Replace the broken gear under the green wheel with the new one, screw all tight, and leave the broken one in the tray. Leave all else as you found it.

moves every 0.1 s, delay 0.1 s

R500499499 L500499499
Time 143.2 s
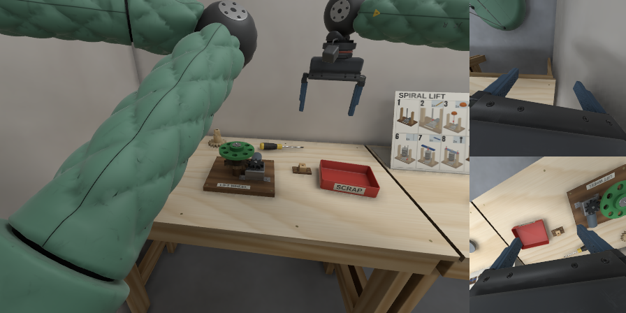C529 R562542385500600500406500535110e648503294 L379538328500600500406500535110e498498359 E519529

R500497498 L500497499
R500494498e498500504 L500494499e505503501
R500490499e498495504 L500490499e505498501
R500485499e498490504 L500486498e505493501
R500482498e499487504 L500483498e505490502
R500478498e499484504 L500479499e505487502
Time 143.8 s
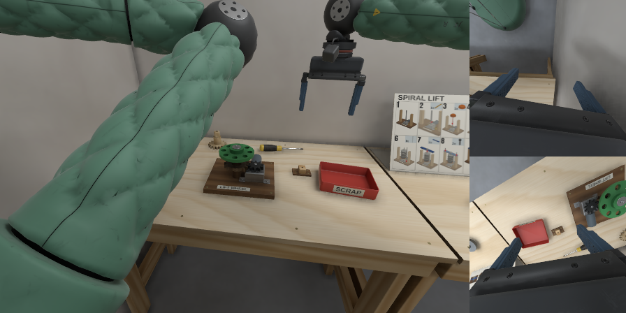C529 R562541385500600500406500535110e648503293 L379538328500600500406500535110e498497359 E519529

R500474499e498481505 L500474499e505484501
R500471499e497480504 L500471499e505483500
R500473499e497481504 L500473499e505484500
R500476499e498482504 L500476499e505485501
R500476499e498482505 L500476498e505485501
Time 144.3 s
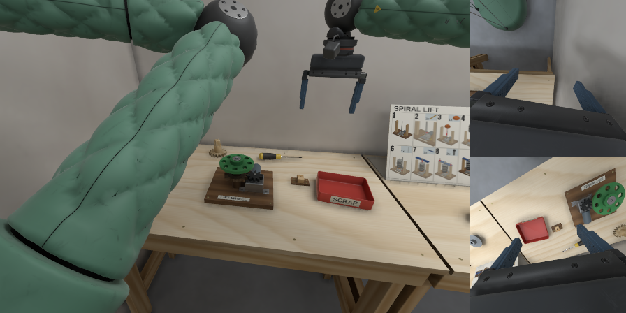C529 R562540385500600500406500535110e648503293 L379537328500600500406500535110e498497359 E519529

R500477499e498483505 L500478498e505486502
R500477499e498482505 L500477498e505485501
R500477498e498482504 L500477499e506485501
R500477498e498483504 L500477499e506486501
R500478498e498484505 L500478498e506487502
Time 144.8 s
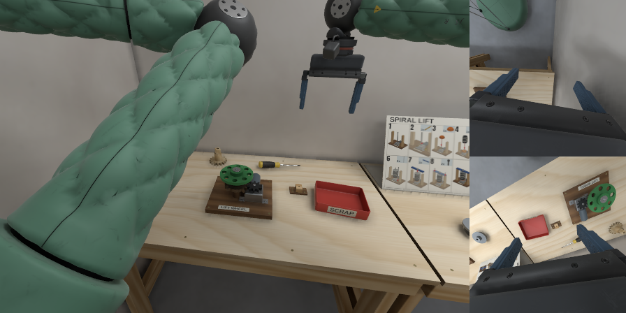C529 R562540385500600500406500535110e648503293 L379537328500600500406500535110e497497358 E519529

R500477499e498484505 L500477498e505486502
R500477499e498482505 L500477499e506485502
R500476499e498481504 L500477499e506485501
R500477498e498482504 L500477498e506486501
R500476498e498483504 L500476498e506486501
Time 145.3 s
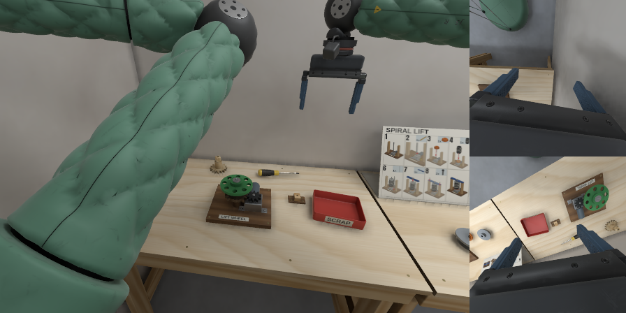C529 R562540385500600500406500535110e648503293 L379537327500600500406500535110e497497358 E519529

R500477498e498483505 L500477499e506487502
R500476499e498482505 L500476499e506485502
R500476499e498481505 L500476499e506484502
R500476499e498481505 L499476498e506484501
R500476498e498482505 L499476498e506485501
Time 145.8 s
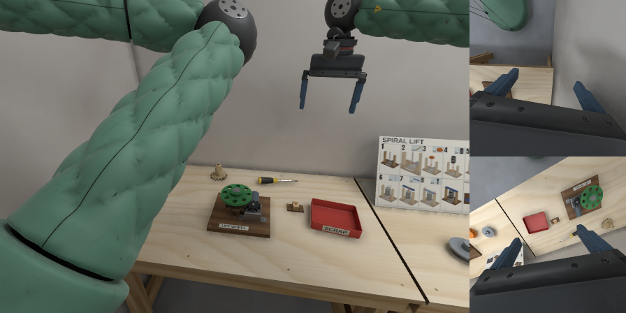C529 R562540384500600500406500535110e648503293 L379537327500600500406500535110e497497358 E519529

R500476498e498482505 L500476498e506486501
R500477498e498483505 L500478498e506487502
R500477499e498482505 L500477499e506487502
R500476499e497481505 L500476499e506485501
R500477498e498482505 L500477499e507486501
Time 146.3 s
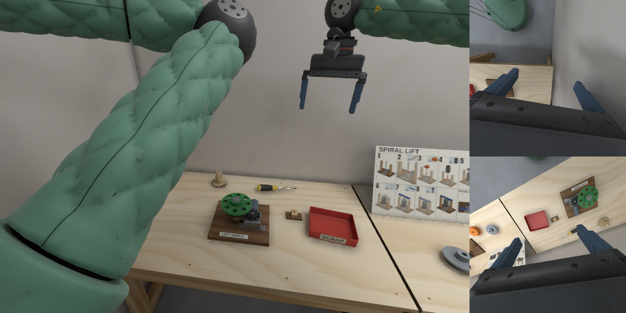C529 R562540384500600500406500535110e648503293 L379537327500600500406500535110e497497358 E519529

R500477498e498483505 L500477498e506486501
R500476498e498482505 L500476498e506486502
R500478499e498482505 L500478498e506486502
R500482499e499484505 L500482498e507488503
R500486498e498489506 L500487499e507493502
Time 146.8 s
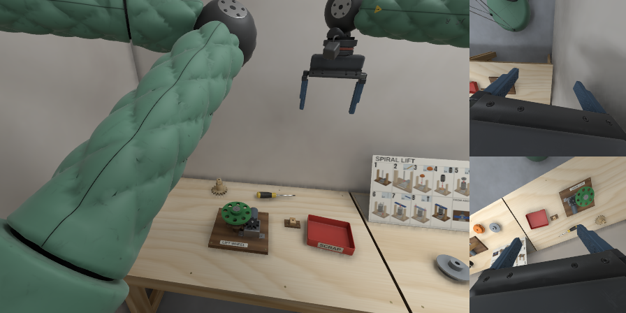C529 R562540384500600500406500535110e648503293 L379537327500600500406500535110e497497358 E519529

R500491498e498496505 L500491499e507499502
R500495499
R500497499
hold
hold
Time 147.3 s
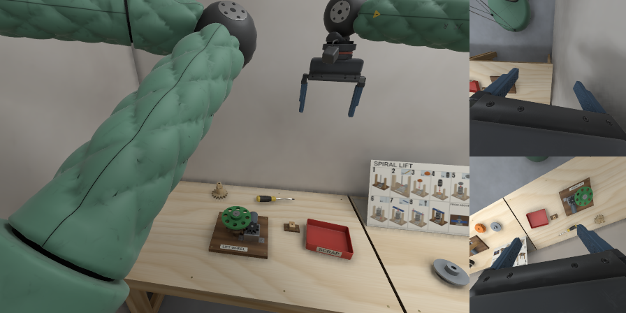C529 R562542384500600500406500535110e648504293 L379539327500600500406500535110e497498358 E519529

hold
B501499502
B503494511
B506486524
L501498499 B510478538
B514471551
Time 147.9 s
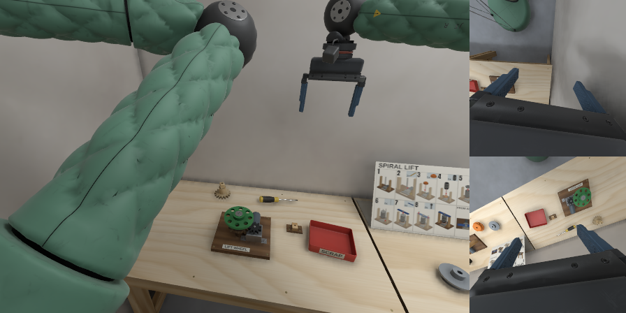C529 R562542384500600500406500535110e649504293 L379539327500600500406500535110e498498359 E519529

B518465562
B521460570
B523457576
B524455580
B524455581
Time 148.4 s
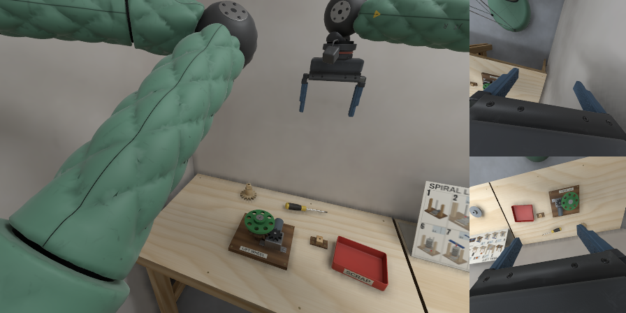C529 R562542385500600500406500535110e648504293 L379538328500600500406500535110e497498359 E519529

B523457577
B522459574
B519464565
B516468556
B513474545
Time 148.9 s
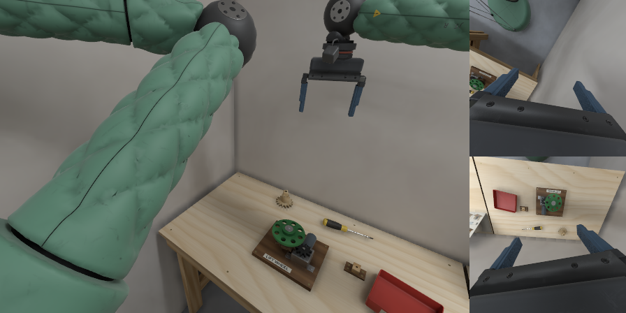C529 R562542384500600500406500535110e648503293 L379538327500600500406500535110e496497358 E519529

B509482531
B505490518
hold
hold
hold
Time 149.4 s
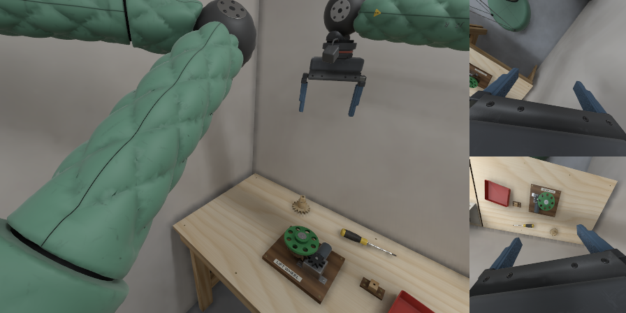C529 R562542384500600500406500535110e647503292 L379538327500600500406500535110e496497358 E519529

hold
hold
hold
hold
hold
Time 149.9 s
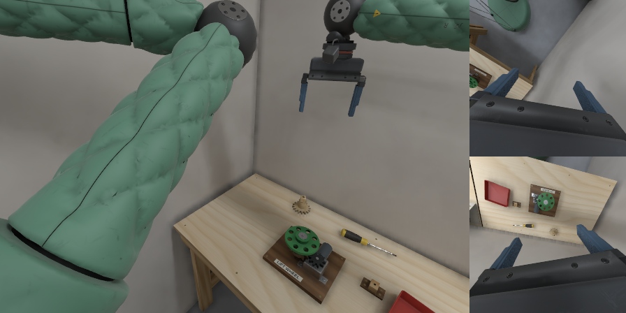C529 R562542384500600500406500535110e648504293 L379539327500600500406500535110e497498358 E519529

hold
hold
E498501
L500499499 E482510
E452526
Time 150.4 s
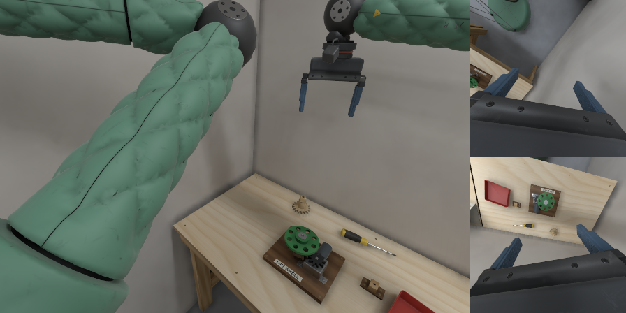C529 R562542384500600500406500535110e648503293 L379538327500600500406500534110e497497359 E519529

E418545
E393559
E385563
E395557
E424541
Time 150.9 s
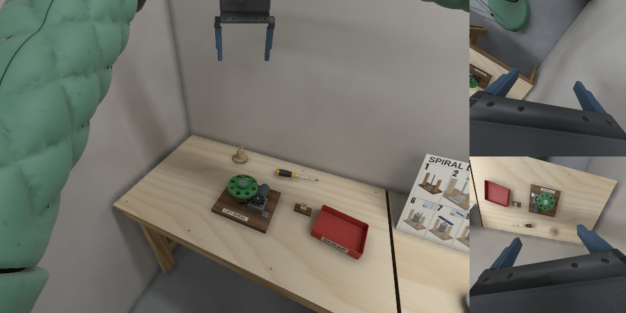C541 R499537398500600500400500497110e613499345 L350534277500600500400500497110e448493350 E497541

hold
R501499499
hold
hold
hold
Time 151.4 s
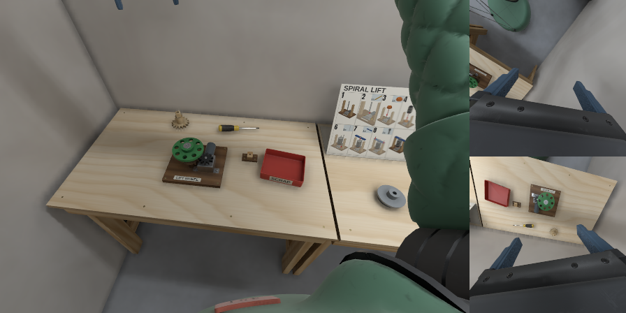C549 R456534394500600500404500472110e579496372 L343531238500600500404500472110e419490334 E482549

hold
R502500499500501500460 L502497498
R506510504500505500460 L504491495496500500500
R511523509500511500460 L507482492492500499500
R517537516500517500465 L513468489485500498500
R521546520500520500500e514522506 L520455488480500497500e519523514
R524550521500522500500e516523505 L530442490476498496500e525527517
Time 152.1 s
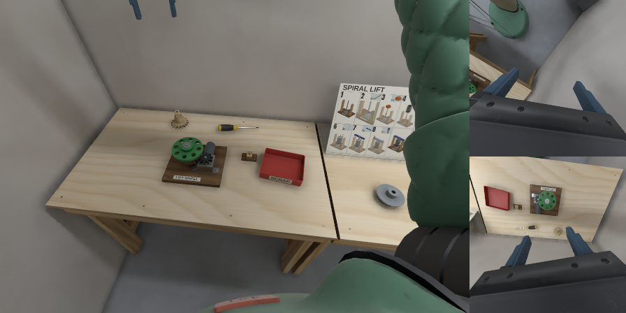C549 R459543398500600500401500485070e583500373 L345524236501599489404498472110e421493336 E482549

R524549520500522500500e515523506 L538434492474497496500e527530517
R523551520500523500500e514526506 L545431497473495495500e528535518
R521548520501522500500e511525505 L548435502475494494500e526534516
R521549520501522500500e510526505 L551440508477492494500e525534514
R520548520501522500500e509525505 L553443512479491494500e504548516
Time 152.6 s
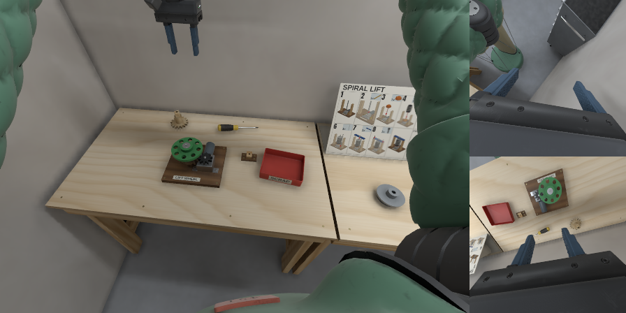C549 R471570408500600499403500525054e592510374 L364493233509585448406491468110e432503341 E482549

R520548519500522500500e508525505 L556449516482490493500e467568515
R519548520500522500500e506525505 L557454522484488493500e455571511
R518549520500522500500e506526504 L558460528486487493500e461561506
R520548520501522500500 L563464531488486494500e484545505
R523549519501522500500 L567470534490485495500e491537503
